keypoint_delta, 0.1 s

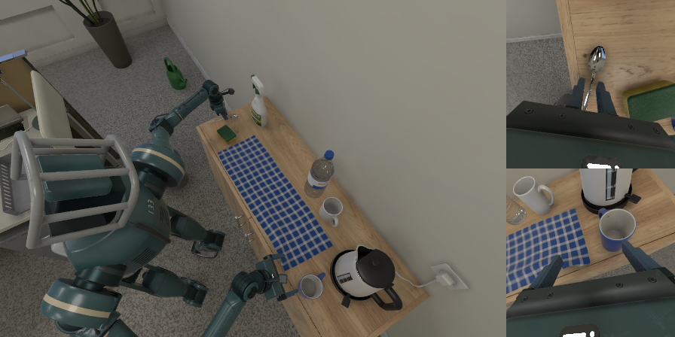R 90 929 92, 67 71 23, 32 0 -95, 110. L -185 1030 901, 20 98 3, 18 -1 -98, 22. Camera 1855, -3 88 48, 100 3 0

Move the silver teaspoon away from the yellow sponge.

R519502465499502499498503499 L500500500
